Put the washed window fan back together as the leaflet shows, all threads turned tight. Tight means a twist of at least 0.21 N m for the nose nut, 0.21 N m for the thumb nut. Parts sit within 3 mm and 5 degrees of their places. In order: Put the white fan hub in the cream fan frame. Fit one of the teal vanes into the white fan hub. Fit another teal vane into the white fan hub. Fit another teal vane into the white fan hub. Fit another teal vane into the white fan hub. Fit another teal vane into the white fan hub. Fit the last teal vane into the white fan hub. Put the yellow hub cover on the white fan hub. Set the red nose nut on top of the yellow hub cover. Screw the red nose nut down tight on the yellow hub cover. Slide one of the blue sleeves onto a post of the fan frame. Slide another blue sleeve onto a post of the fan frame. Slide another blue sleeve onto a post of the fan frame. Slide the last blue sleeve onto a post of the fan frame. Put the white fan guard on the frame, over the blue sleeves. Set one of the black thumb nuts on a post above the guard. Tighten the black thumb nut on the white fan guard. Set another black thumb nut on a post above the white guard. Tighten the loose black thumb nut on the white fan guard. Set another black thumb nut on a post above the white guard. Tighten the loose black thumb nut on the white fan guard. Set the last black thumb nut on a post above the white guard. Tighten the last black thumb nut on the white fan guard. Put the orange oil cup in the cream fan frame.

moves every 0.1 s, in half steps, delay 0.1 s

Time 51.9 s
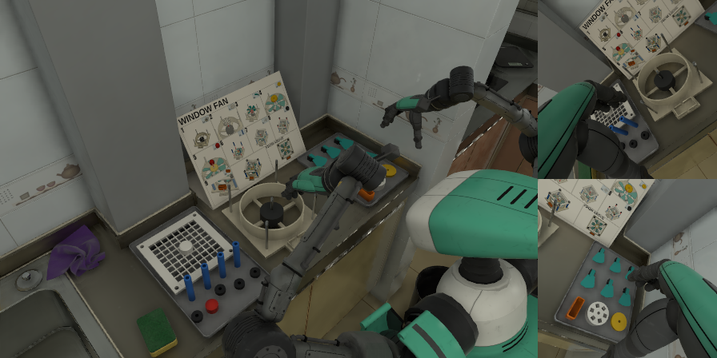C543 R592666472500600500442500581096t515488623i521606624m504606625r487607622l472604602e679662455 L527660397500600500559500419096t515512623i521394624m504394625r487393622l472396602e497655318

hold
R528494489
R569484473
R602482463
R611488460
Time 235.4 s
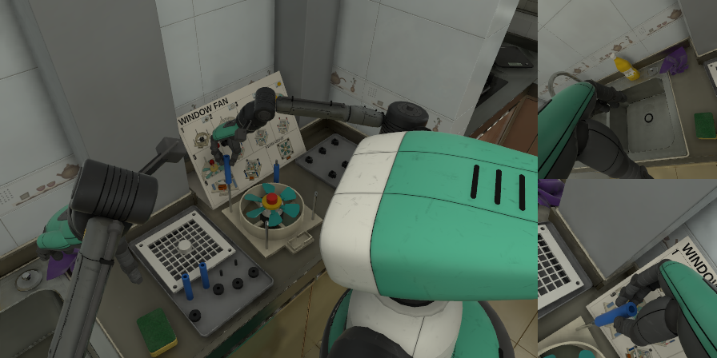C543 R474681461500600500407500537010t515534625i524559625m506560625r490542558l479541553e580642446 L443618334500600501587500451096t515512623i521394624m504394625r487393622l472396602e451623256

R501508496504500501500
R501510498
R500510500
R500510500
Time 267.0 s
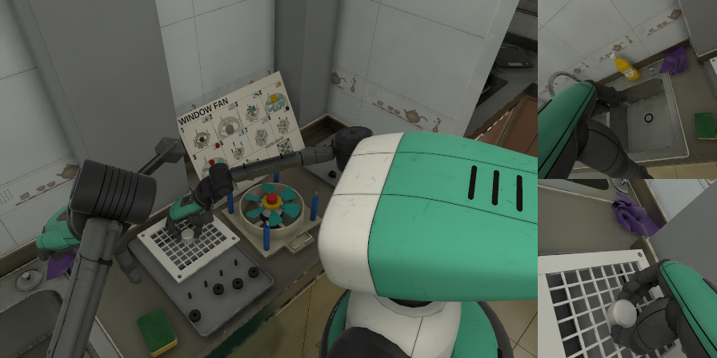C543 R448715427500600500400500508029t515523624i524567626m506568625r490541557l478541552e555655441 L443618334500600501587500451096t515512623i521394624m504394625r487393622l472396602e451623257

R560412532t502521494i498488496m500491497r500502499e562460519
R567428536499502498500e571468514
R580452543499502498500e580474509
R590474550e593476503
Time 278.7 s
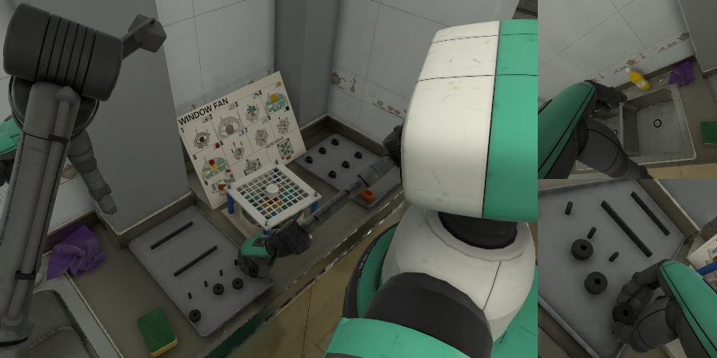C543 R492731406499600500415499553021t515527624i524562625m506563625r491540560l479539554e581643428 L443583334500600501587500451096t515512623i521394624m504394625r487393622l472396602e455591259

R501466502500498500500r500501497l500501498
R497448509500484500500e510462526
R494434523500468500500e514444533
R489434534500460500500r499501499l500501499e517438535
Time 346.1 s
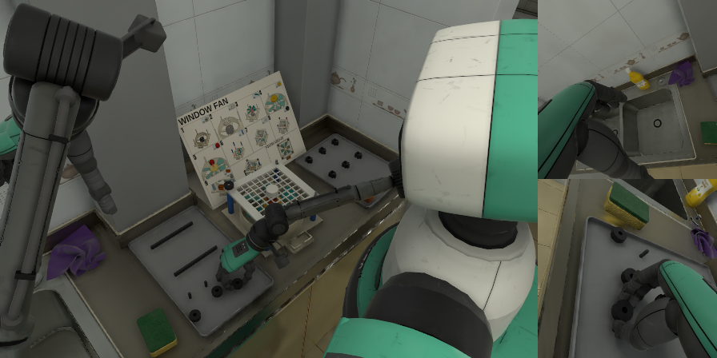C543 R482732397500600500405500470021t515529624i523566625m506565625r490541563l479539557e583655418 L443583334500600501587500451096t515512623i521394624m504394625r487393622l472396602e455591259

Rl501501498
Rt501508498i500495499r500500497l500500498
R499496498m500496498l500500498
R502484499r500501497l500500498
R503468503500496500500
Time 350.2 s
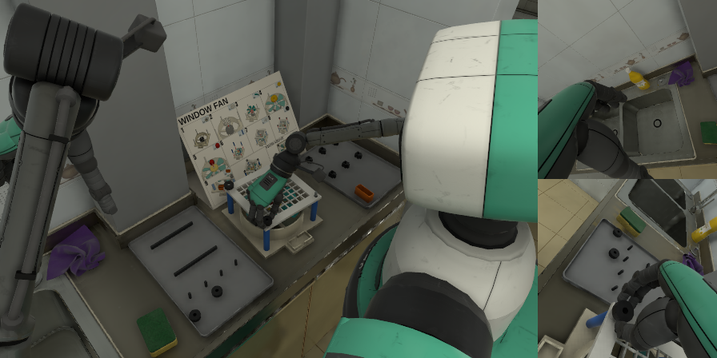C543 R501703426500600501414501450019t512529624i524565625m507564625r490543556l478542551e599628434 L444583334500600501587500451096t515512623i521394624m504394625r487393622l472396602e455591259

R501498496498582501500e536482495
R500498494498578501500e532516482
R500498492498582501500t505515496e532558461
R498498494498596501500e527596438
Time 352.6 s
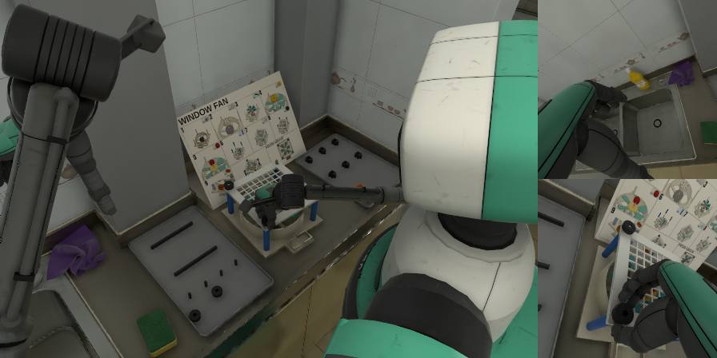C543 R500702426500600500444500583029t514524625i523568625m507567625r490543556l478542551e600657412 L444582334500600501587500451096t515512623i521394624m504394625r487393622l472396602e455591259

R499498496501386502500m500502500r500500503l500499501
R499498496499386502500t500501499i500501500r500499504l501498505
R499498496499390502500r500498507l500499503e502390577
R501496502501402502500t501501500l501499505
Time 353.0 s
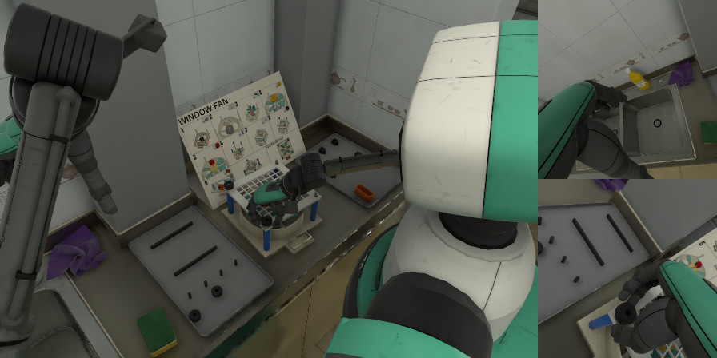C543 R500703424501600500401501515029t514524624i523569625m507569625r490542561l478540555e607636428 L444582334500600501587500451096t515512623i521394624m504394625r487393622l472396602e455591259

R502498508501416502500r500500503l501499504
R502500506501420502500r500500502l501499504
R499498504501416502500l500500502
R498498501498410501500t500501500r500499502
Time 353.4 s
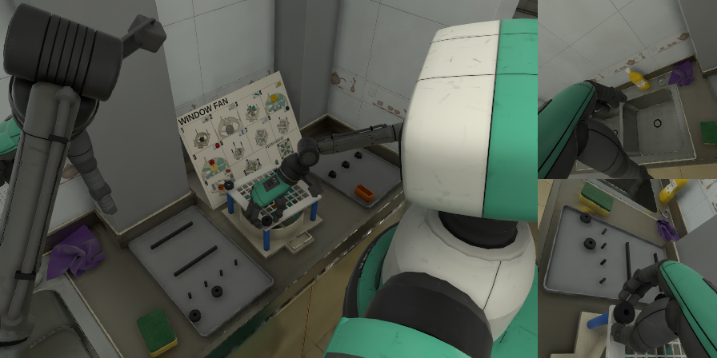C543 R501702426500600501411501455029t515525625i523569625m507569625r490541565l479539559e601631432 L444583334500600501587500451096t515512623i521394624m504394625r487393622l472396602e455591259

R498498499498402501500t500505500i500496500m500496500l500500501
R498500499501394502500t500505500
R498498501501418502500t500501500i500496500m500496500
R498498501500460500500i500496500m500496500
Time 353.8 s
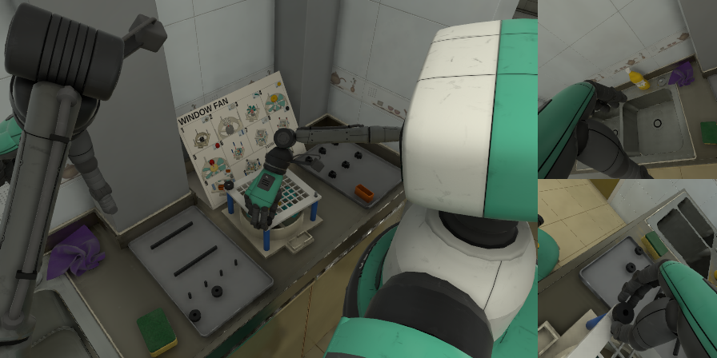C543 R500702426499600500459499409024t516526625i523565625m507565625r490540566l478539560e587638431 L443583334500600501587500451096t515512623i521394624m504394625r487393622l472396602e455591259

Ri500496500m500496500
Ri501500500m500496500
R502500499502530499500t499505499i500499500m499500500
R500500500499574498500t500511498i499497499m500498499r500500498l500500498
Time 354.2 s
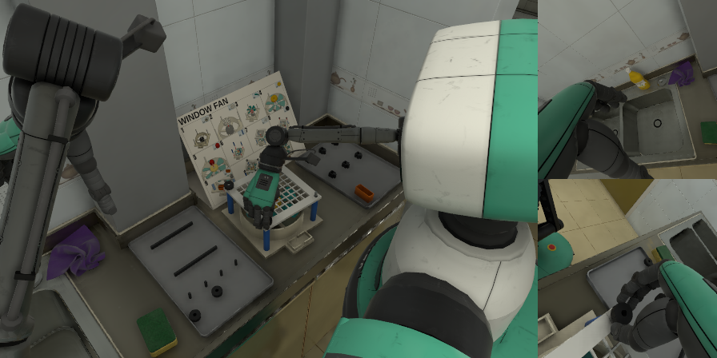C543 R500702425499600500461500408023t516525625i524564625m507562625r490540566l478539560e586639431 L443583334500600501587500451096t515512623i521394624m504394625r487393622l472396602e455591259

R502500499498598499500t501514497i499495499m500497498r500500497l501500497
R502498499498598501500m500495498
R501498498500592500500t503514496i499494498m499494497r500500497l501501497
R501498496500588500500t504514496i499492497m499492497r500500497e545490491
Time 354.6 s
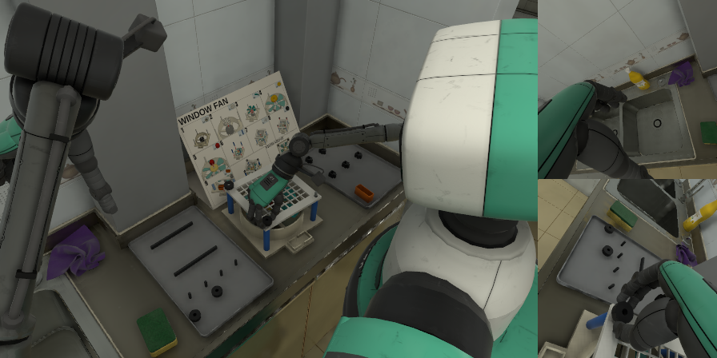C543 R501702426500600500412500452021t514528624i524564626m506564625r490540563l479539557e599633432 L444582334500600501587500451096t515512623i521394624m504394625r487393622l472396602e455591259

R498498494499586502500l500500498e542534466
R498498494499590502500r500500497l500500498e535570443
R501496498498600501500t504515496i499494498m500494497l500500498
R500496500500608500500
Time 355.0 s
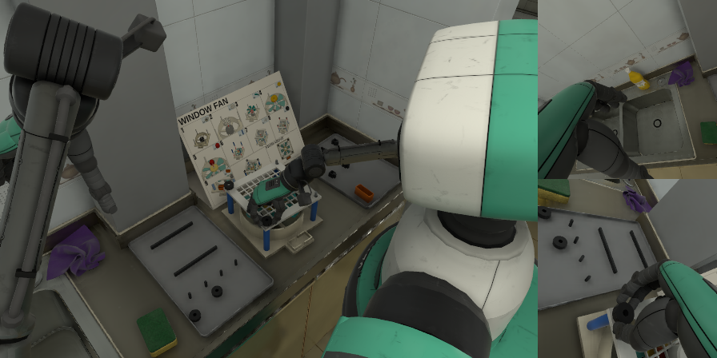C543 R500703426500600499403500524020t514528624i524563625m505563625r490540559l479540554e608642422 L444582334500600500587500451096t515512623i521394624m504394625r487393622l472396602e455591259

R500496500502614499500t505514496m500493497r500501498l500501498
R500496500502616499500
R499496502500616500500
R499496502500614500500t502514496r500501499l500501499
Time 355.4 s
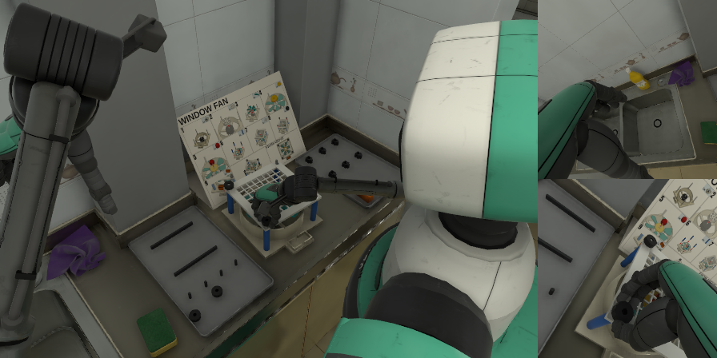C543 R501703425499600499452500587020t516528624i524563625m505562625r490541558l478541552e599663403 L444582334500600501587500451096t515512623i521394624m504394625r487393622l472396602e455591259

R499498502499614498500
R500498500501594498500e407532447
R500496500501550498500r499501499
R498496501502516499500
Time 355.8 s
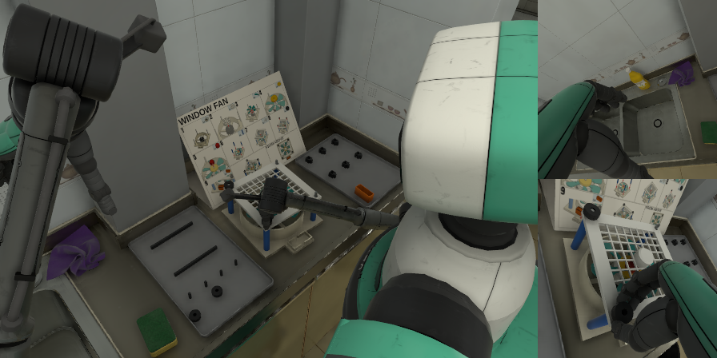C543 R500702425499600500510500599020t516528624i524563625m505562624r490542557l478542551e584670392 L443583334500600501587500451096t515512623i521394624m504394625r487393622l472396602e455591259

hold
hold
Rt501508498i499496499m500497499
R499498502500502500500t500501500i500499500m500499500
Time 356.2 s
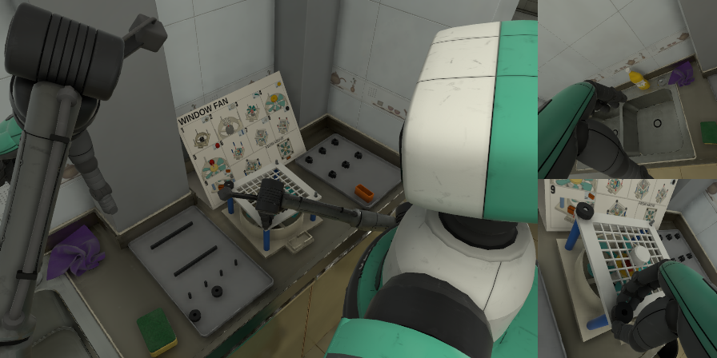C543 R500702425499600500513500599020t516527624i524563625m505562624r490542556l478542551e582670392 L444582334500600501587500451096t515512623i521394624m504394625r487393622l472396602e455591259

Rt500499500i500501500m500501500
R500498500500494500500t500499500i500502500m500502500
R500498500500454500500t501499500i500503500m500503500
R500498500500412500500t501499500i500503500m500503500
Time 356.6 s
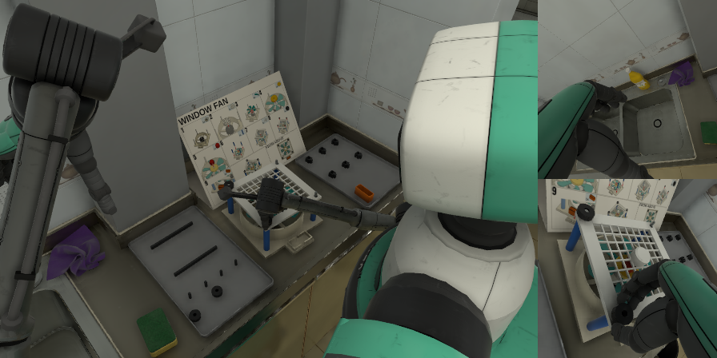C543 R500702425499600500500500600025t515525625i524565625m505565625r490542556l478542551e585669394 L443583334500600501587500451096t515512623i521394624m504394625r487393622l472396602e455591259

R502498499502392499500t500498500e601452572
R503498497502386499500
R501498496500384500500
R499498496499386502500t500501500i500502500m500502500r500500503l501498502
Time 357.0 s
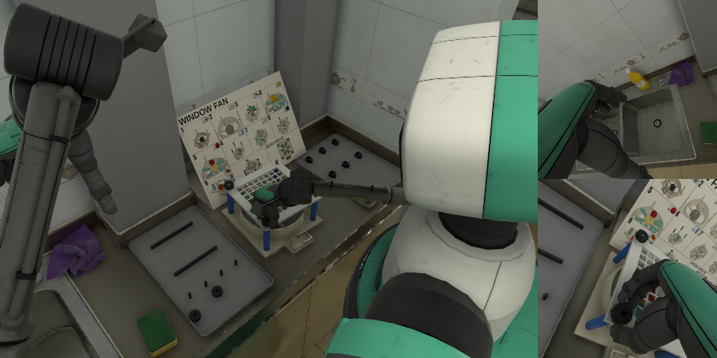C543 R500702425501600500428500569028t516523625i524567625m505566625r490542556l478542551e604657410 L444582334500600501587500451096t515512623i521394624m504394625r487393622l472396602e455591259

R499500496499388502500r500499504l500499503
R501500496501390502500r500500505l501498506
R500498500501400502500t499501500m501501501r500500504
R502498506501410502500r500500503l500500503
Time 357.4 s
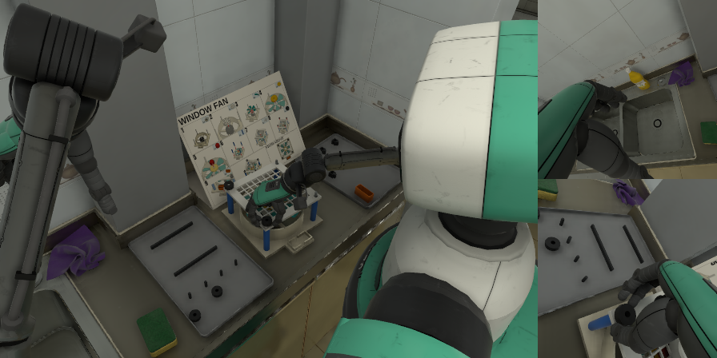C543 R500702425501600501400501498029t516524625i524569625m506568625r490542562l479539557e607637427 L443583334500600501587500451096t515512623i521394624m504394625r487393622l472396602e455591259

R502500506500412500500m501501500r500500502l500500502
R501500504500408500500r500500502l500500502
R500500500498402501500t500504500i499499501m500496500r500499503
R500500500498394501500t500506500i499497501m500495500
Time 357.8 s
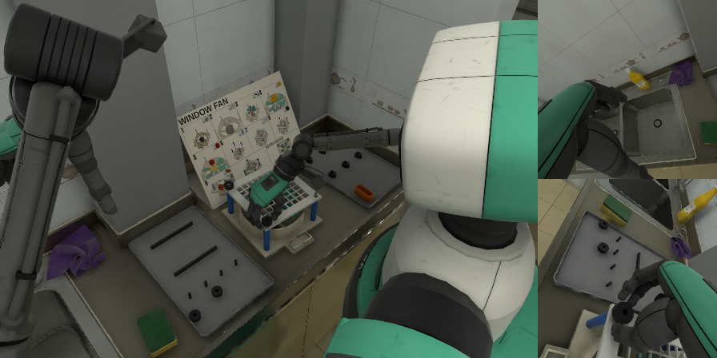C543 R501702426500600501417501444029t515525625i524569625m507569625r490542564l478539559e601635430 L444582334500600501587500451096t515512623i521394624m504394625r487393622l472396602e455591259

R498498499498396501500i500496500m500495500
R498498499500432500500t500499500i500494500m500495500
Ri500494500m500500499
Rt499500499i500495500m500501500
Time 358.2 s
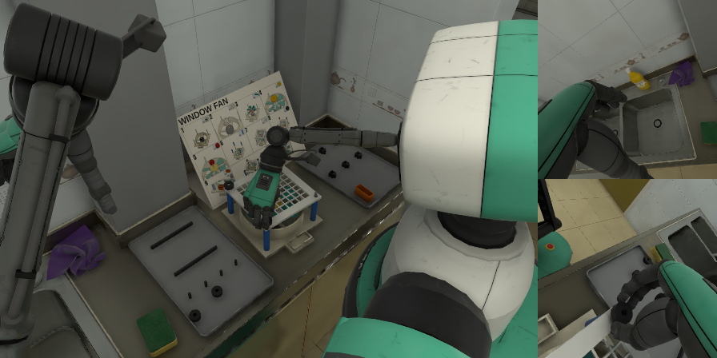C543 R500702425499600500463500407023t516525625i524564626m507563626r490541566l478539559e586641430 L443583334500600501587500451096t515512623i521394624m504394625r487393622l472396602e455591259

R502500499500508500500t500509498i500498499m500498499
R502500501500548500500t500514497i499497498m500494499r500500497l501500498
R501500502498588499500t500511498i499499499m500496499
R502498499498604501500t502510498i499497499r500500497l501501497
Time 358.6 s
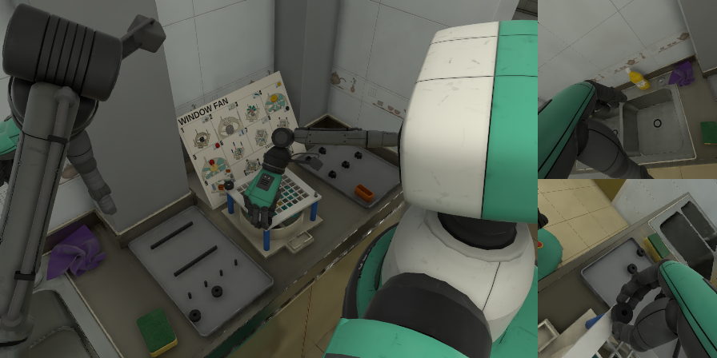C543 R500702426500600500435500424021t514527624i524564625m507563625r490541564l479539558e594639430 L443583334500600501587500451096t515512623i521394624m504394625r487393622l472396602e455591259

R501498498500604500500t503511498i499495499m499495498r500500497
R499498496498600501500t503512497i499494498m499494497l501500498e559496482
R498498494498596501500t503513497i499493498m499492497r500500497l500500498e549548448
R499498496498600501500t503515496l500500498e536578424
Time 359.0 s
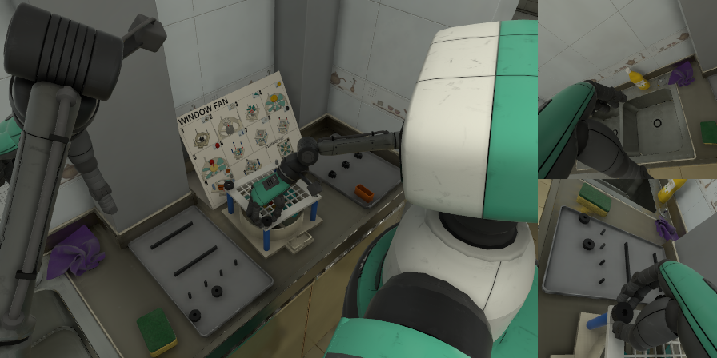C543 R500703425500600500401500487020t514528625i524563625m506563625r490541561l479540555e607639426 L443583334500600501587500451096t515512623i521394624m504394625r487393622l472396602e455591259

R500496500500608500500t505516495r500501497l500500498
R501496502500614500500l500501498
R501496502502616499500t505515496i499493498r500501497l500501498
R501498502502616499500t503515496l500501498
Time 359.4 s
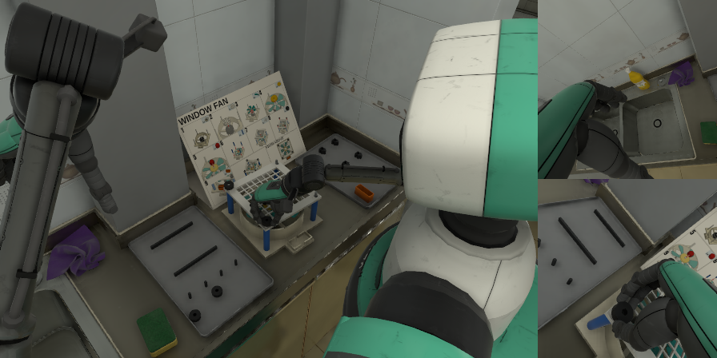C543 R501703425499600499416500554019t515528624i524564625m506563625r490541558l478541553e608653412 L444582334500600501587500451096t515512623i521394624m504394625r487393622l472396602e455591259

R499498502501614498500
R499498502499614498500r500501499
R501498502499614498500e389540429
R501498502499590498500t501508498i499497499m500497499
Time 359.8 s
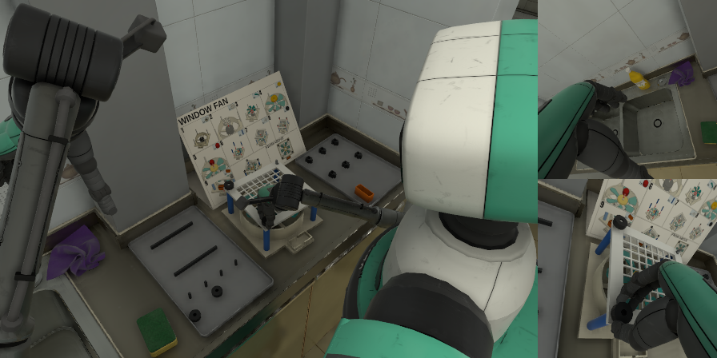C543 R500702425498600499493500600019t516527625i524563625m506562625r490542556l478541551e587671388 L444582334500600501587500451096t515512623i521394624m504394625r487393622l472396602e455591259

R499498502501546498500t500501500i500501500m500501500r500499500
R501498502501514498500t501500500
Rt501500500i500503500m500502500
R500500500499476498500t501500499i500503500m500503500
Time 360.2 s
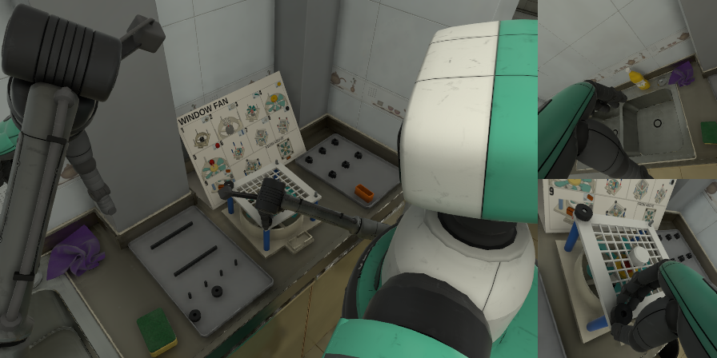C543 R501702425499600501513500599024t515524625i524564625m506563625r490541556l478541551e581672385 L444582334500600501587500451096t515512623i521394624m504394625r487393622l472396602e455591259

R498500499499432498500t501499499i500504500m500504500
R500498500502400499500t501498499i500503500m500504500e596472563
R502498499502388499500t500498500
R501498498500384500500i500501500m500501500
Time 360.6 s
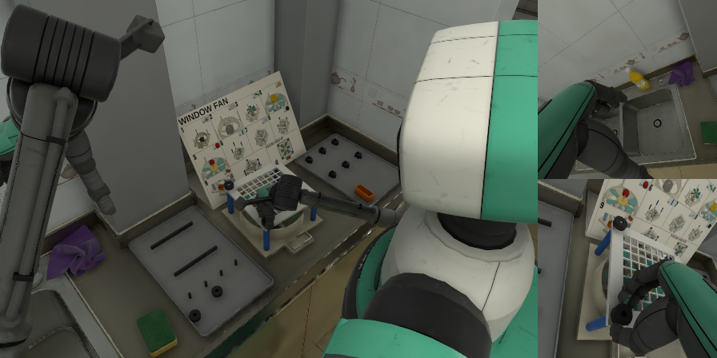C543 R500702426500600501462499593029t516523624i524568625m506567625r490541556l478541551e592669392 L443583334500600501587500451096t515512623i521394624m504394625r487393622l472396602e455591259

R499498496500384500500t499501500i500501500m500501500r500499504l500499501
R499498496501386502500i500501500l501498505
R499500496501386502500t499502500m501501500r500499507l500499504
R499498498498390501500l500499503
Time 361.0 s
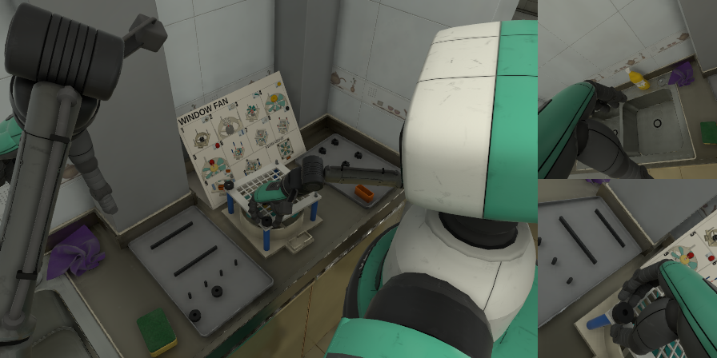C543 R500703425500600501403500524030t515523624i524569625m506569625r490540561l478540555e609649416 L444582334500600501587500451096t515512623i521394624m504394625r487393622l472396602e455591259

R501498502498398501500r500500504l500500502
R502500506501404502500
R501500504501404502500r500500502l501500502
R501498502500398500500t500502500i500498500m500498500l501500503
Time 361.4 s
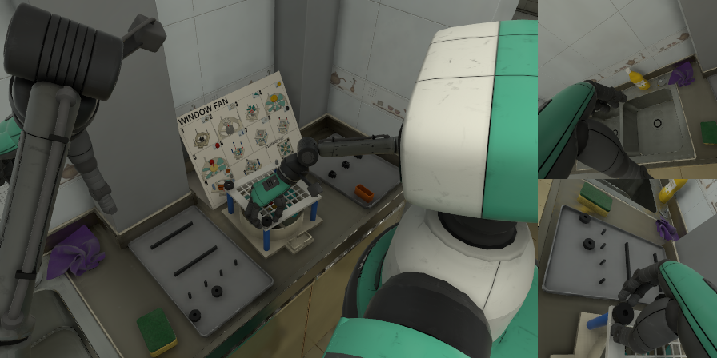C543 R501703425500600501411501454029t515524624i524569625m507569625r490540565l478539557e602639428 L443583334500600501587500451096t515512623i521394624m504394625r487393622l472396602e455591259

R498498501498392501500t500505500i500495500m500496500
R498500499498394501500m500496500
R498500499500428500500t500504500i500495500m500496500
R499498498500470500500t499499500i500495500m500496500
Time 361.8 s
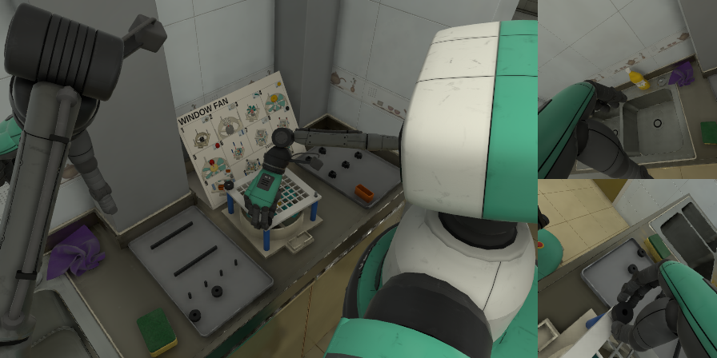C543 R500702425499600500460500408023t516526625i524565625m507565625r490540566l479539559e586643428 L443583334500600501587500451096t515512623i521394624m504394625r487393622l472396602e455591259

Ri499500500m500495500
R500500500500506500500t499506498i499498499m500499499
R501500502499542498500t500514497i499496499m500498499r500500498l500500498
R501500502499584498500m500498498r500500497
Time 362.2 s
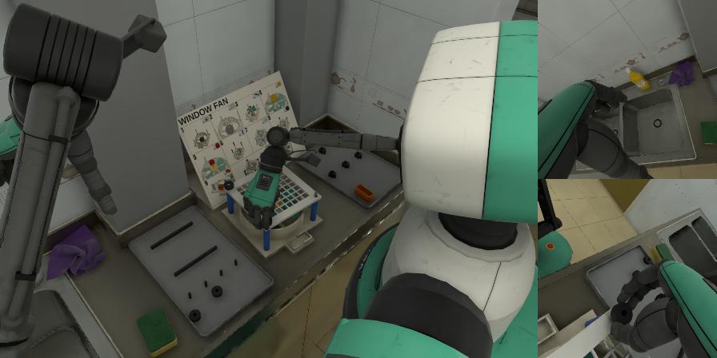C543 R500702425500600500452500412021t516527624i524564625m507564625r490540566l479539559e589643428 L443583334500600501587500451096t515512623i521394624m504394625r487393622l472396602e455591259

R502498499498606501500t501511498i499495499m499497499l501500497
R501498498498608501500t502511497i499493498m499495498r500500497e579474493
R499496496498604501500t503513497m499494498r500500497l501500498e564510468
R497498497498602501500t503514496i499492497m500493497r500500497l500500498e548544446
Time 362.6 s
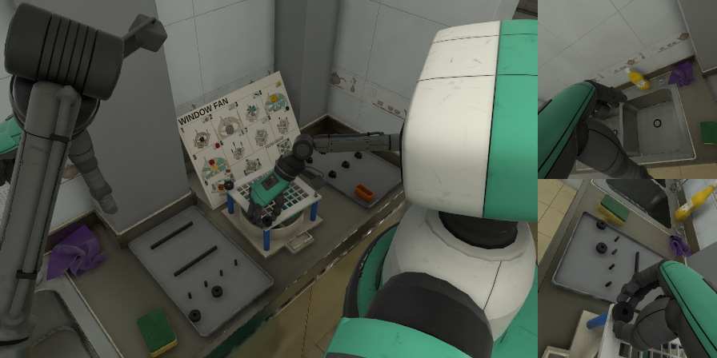C543 R501702426501600500408501462020t514528624i524564626m506564625r490540562l479540556e602639428 L444582334500600501587500451096t515512623i521394624m504394625r487393622l472396602e455591259

R499498498500606500500t504514496r500500497l500500498
R500496500500610500500t504515496r500500497l500500498e511582413
R501496502500614500500l500501498
R501496502500616500500
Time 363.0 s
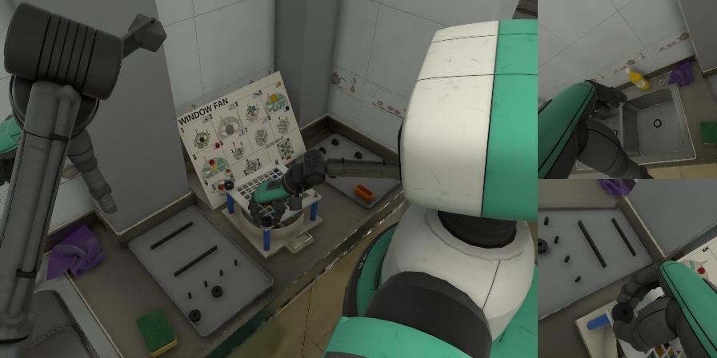C543 R501703425500600499411500547020t515529624i524563625m506564625r491540559l479540553e608656408 L443583334500600501587500451096t515512623i521394624m504394625r487393622l472396602e455591259

R499496502502614499500t504514496r499501498l500501498
R499498502501614498500
R499498504499614498500e397548420
R499498502499614498500m500495498r500502499l500501499e389530444
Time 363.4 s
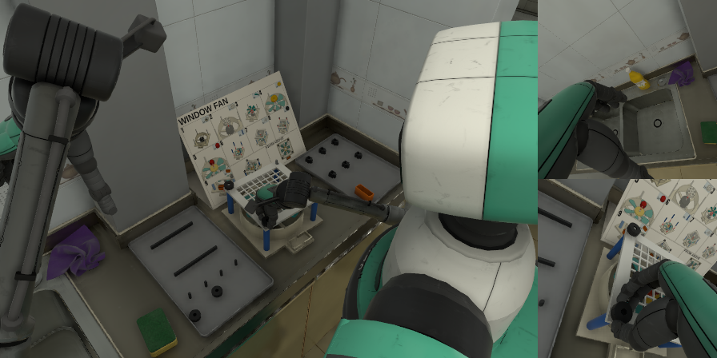C543 R500703425498600499474500597020t517527624i524563625m506562624r490540557l479541551e592670388 L444582334500600501587500451096t515512623i521394624m504394625r487393622l472396602e455591259

R498498501499586498500
R498498501501542496500
hold
R501496502
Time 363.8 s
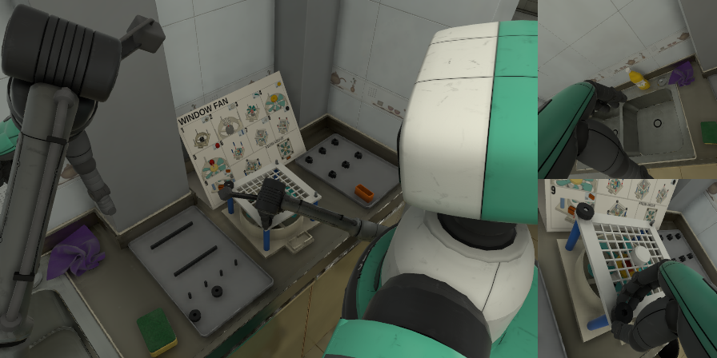C543 R500702425499600500513500599020t516527624i524562625m506562624r490542556l478542551e580672383 L443583334500600501587500451096t515512623i521394624m504394625r487393622l472396602e455591259

Rm500497499r500501500
R501498502500500500500t501507498i499497499m500498499
Rt499500500i500501500m499500500r500499500
Rt500499500m500501500r500499500
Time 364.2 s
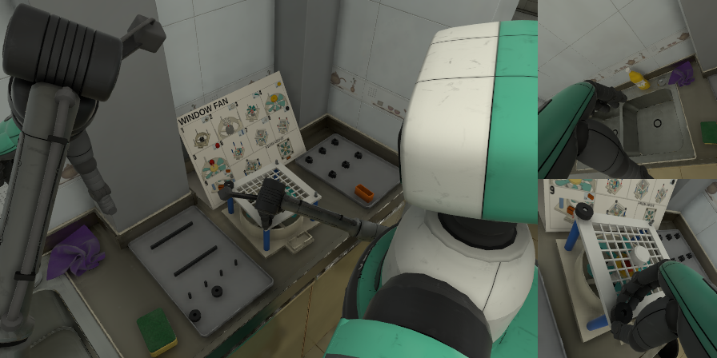C543 R500702425499600500513500599021t516526625i524563625m506562624r490542556l478542551e581672383 L443583334500600501587500451096t515512623i521394624m504394625r487393622l472396602e455591259

R500498500499502498500t500499500i500502500m500502500
R498500501499472498500t500499500i500502500m500503500e525494522
R498500501499426498500t500498500i500503500m500504500
R500498500500396500500
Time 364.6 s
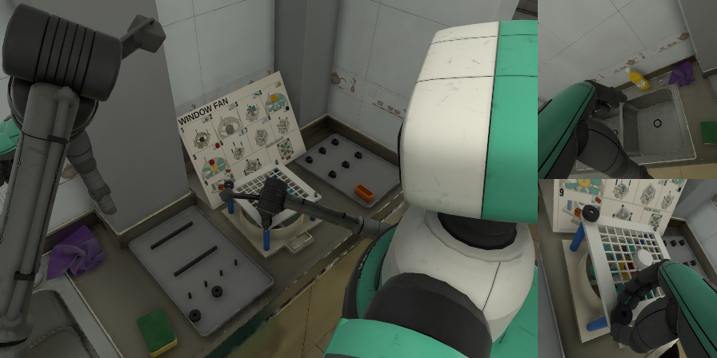C543 R500702426500600500489500599027t516523625i524565625m506565624r490542556l478542551e587671388 L443583334500600501587500451096t515512623i521394624m504394625r487393622l472396602e455591259

R501498498501388502500e603454578
R501498496501386502500
R500500494502384499500t500501499i500502500m500501500r500498502l500499501
R498500494500384500500t499502500m500502501r500499506l500498505
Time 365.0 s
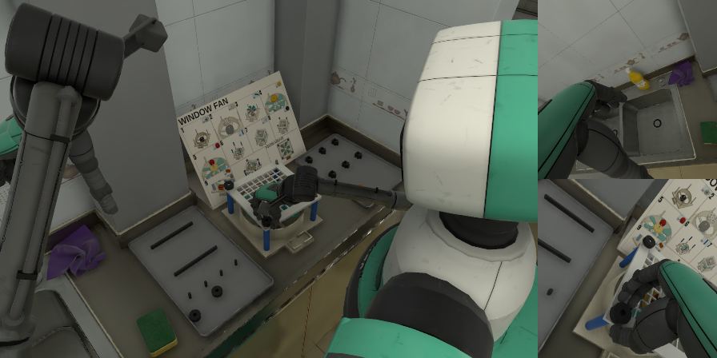C543 R500702425500600501420500560029t516522625i524567625m506567624r490541556l478542551e605659405 L444582334500600501587500451096t515512623i521394624m504394625r487393622l472396602e455591259

R499500496498384501500r500499505l500498504
R499498498499390502500i500501500l501499506
R501498502501400502500r500500502
R501500504501406502500r500500502l501500504
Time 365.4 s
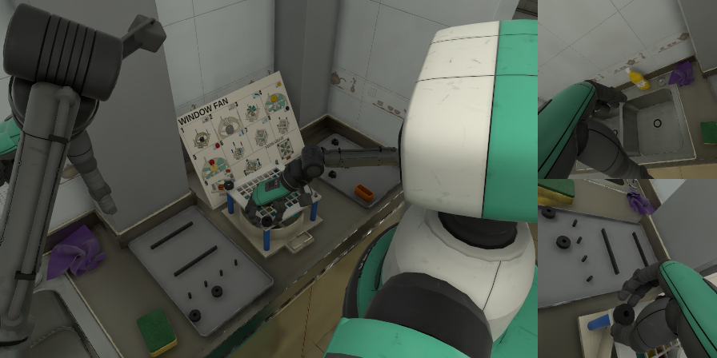C543 R500703425501600501400501494029t515524625i524569625m506569625r490540562l479539557e608644421 L443583334500600501587500451096t515512623i521394624m504394625r487393622l472396602e455591259

R501500504500402500500r500500502l500500502
R501500502498396501500t500504500i500499501m500497500r500500503
R498498499498392501500t500506500i500496501m500495500
R498498499498396501500t500506500
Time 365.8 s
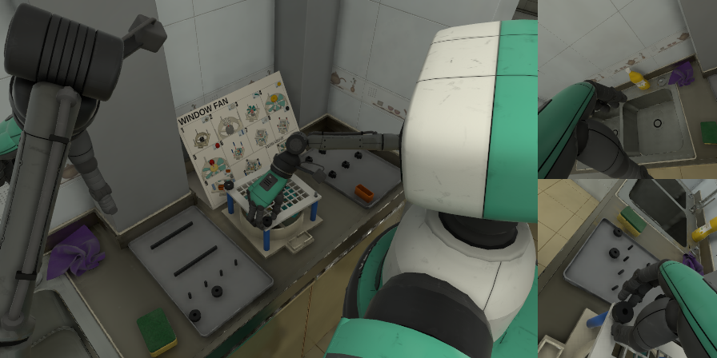C543 R501703426500600501437501423025t515527625i524568626m506566625r490540565l479539559e594642428 L444582334500600501587500451096t515512623i521394624m504394625r487393622l472396602e455591259

R498498499498432501500t500501500i500493500m500495500
Ri500493499m501500500
Rt499506498i499497499m500499499
R502500499500508500500t499513496i499496498m500497498r500500499l500500499
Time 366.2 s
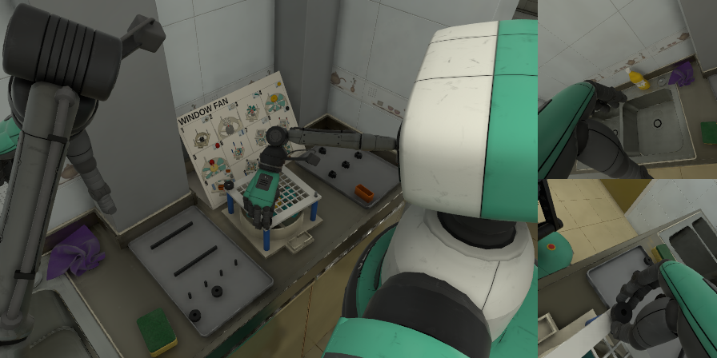C543 R500702425500600500462500407022t516526625i525563626m506564626r490540566l479539559e586643428 L443583334500600501587500451096t515512623i521394624m504394625r487393622l472396602e455591259

R500500500500546500500t500518495i498494498m500494498r500500497l501500497
R500498500500586500500t501518495i499493498m500494498
R499498498500606500500r500500497
R499498498498606501500r500500497l500500498e576482490
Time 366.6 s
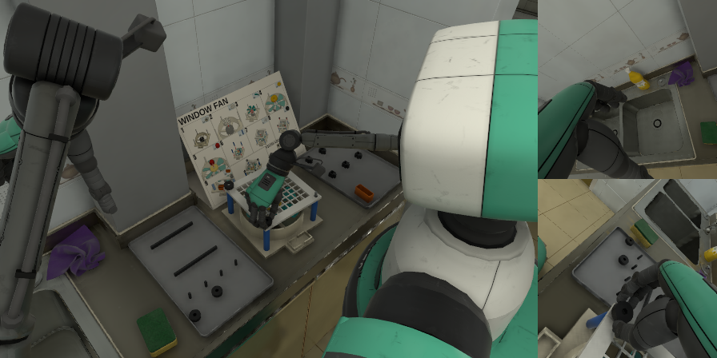C543 R501703426500600501421501439020t515529624i524564626m506564625r490540563l479539557e599640428 L444582334500600501587500451096t515512623i521394624m504394625r487393622l472396602e455591259

R499496496496604501500m500493498l500500498e562520463
R499496496498602501500t503516496r500500497l500500498e547548440
R498496499500606500500t504516496r500500497l500501498
R498496501500610500500
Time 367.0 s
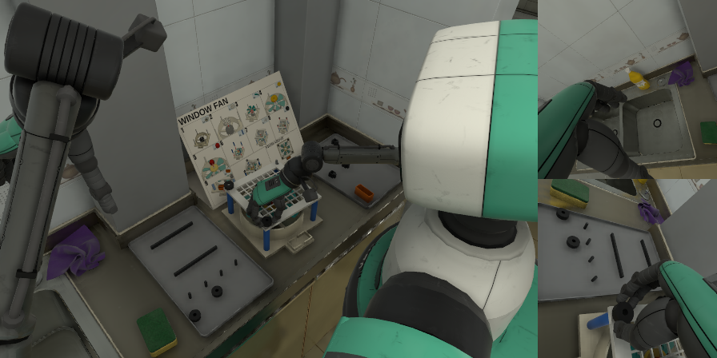C543 R501703425500600500400500499020t513529624i524563626m507564626r491540560l479540554e607644421 L444582334500600501587500451096t515512623i521394624m504394625r487393622l472396602e455591259

R499496502500614500500t505517496m499493497r499501498l500501498
R499496502500616500500
R499498502500616500500
R499498504499614498500t503517495r500501499l500501499
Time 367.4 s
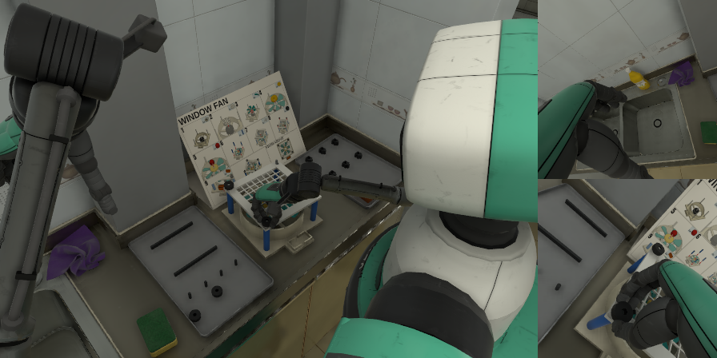C543 R501703425499600499432500573020t516529625i524564626m506564625r490541557l478541552e605661402 L444582334500600501587500451096t515512623i521394624m504394625r487393622l472396602e455591259

R499498504499614498500
R499500502499614496500t502515495m500496498e388530442
R499498502501582496500t501507498i499497499m500499499
R499498502501538498500t500501500i500501500m500501500r500499501l500499501
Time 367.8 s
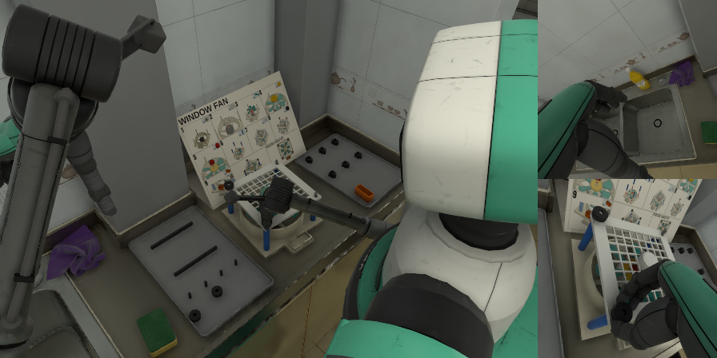C543 R500702425499600500509500600020t516527625i524563625m506563624r490541556l478542551e582672383 L443583333500600501587500451096t515512623i521394624m504394625r487393622l472396602e455591259

Rt501500500i500502500m500502500
Rt501500500i500503500m500503500
R500500500499468498500t501500499i500504500m500503500
R498500499499422498500t501499499i500505500m500504500e575486548
